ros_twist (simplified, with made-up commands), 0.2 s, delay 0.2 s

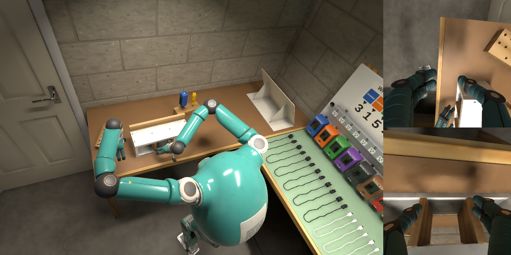R 436 92 54, 58 -7 -81, 12 99 1, 98, tips 0 -58 146, 12 57 147, -12 57 147. L 467 363 173, 0 0 -100, 97 -23 0, 40, tips 0 29 145, 12 -28 147, -12 -28 147. Base. Camera -217 540 1234, 46 -45 -77, -58 -81 12

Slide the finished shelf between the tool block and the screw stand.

right_twist: {linear: {x: 0.070, y: 0.001, z: -0.004}, angular: {x: 0.00, y: 0.00, z: 0.00}}
right_gripper: {position: 0.098}
right_thumb: {thumb_x: 0.000, thumb_y: 0.000, thumb_z: 0.000}
right_index: {index_x: 0.000, index_y: 0.000, index_z: 0.000}
right_middle: {middle_x: 0.000, middle_y: 0.000, middle_z: 0.000}
left_twist: {linear: {x: 0.000, y: 0.000, z: 0.000}, angular: {x: 0.00, y: 0.00, z: 0.00}}
left_gripper: {position: 0.040}
left_thumb: {thumb_x: 0.000, thumb_y: 0.000, thumb_z: 0.000}
left_index: {index_x: 0.000, index_y: 0.000, index_z: 0.000}
left_middle: {middle_x: 0.000, middle_y: 0.000, middle_z: 0.000}
cmd_vel: {linear: {x: 0.000, y: 0.000}, angular: {z: 0.00}}
